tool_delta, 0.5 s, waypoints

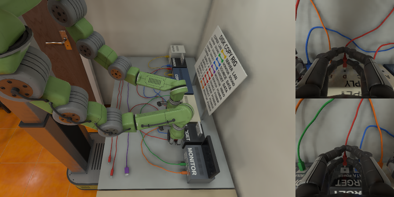R 154 830 395, -5 100 0, -4 0 100, 0, tips 19 -2 146, 18 7 148, -18 10 146, -18 -11 146. L 152 828 540, -4 100 0, 1 0 100, 0, tips 19 3 144, 18 -5 146, -18 -9 145, -18 11 146. Base. Camera 1677, 2 77 63, 100 -2 0

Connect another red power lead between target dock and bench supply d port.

R500502499t500533474i500451457m500455464r500545465 L500501500500500500500t500471479i500543463m500546463r500454463 B500500500
